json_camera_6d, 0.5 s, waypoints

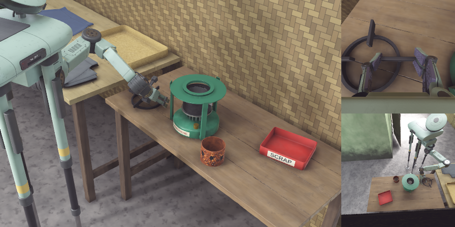R -60 -67 2053, 36 26 90, 85 32 -43, 77. Base. Camera 1901, 2 -82 -58
{"arm": {"position": [-0.060, -0.067, 2.053], "rotation": [0.397, -0.912, 0.104, 0.846, 0.320, -0.426], "gripper": 0.077}, "base": [0.000, 0.000, 0.000]}

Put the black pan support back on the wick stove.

{"arm": {"position": [-0.043, -0.208, 1.932], "rotation": [0.446, -0.892, 0.075, 0.799, 0.359, -0.482], "gripper": 0.067}, "base": [0.000, 0.000, 0.000]}
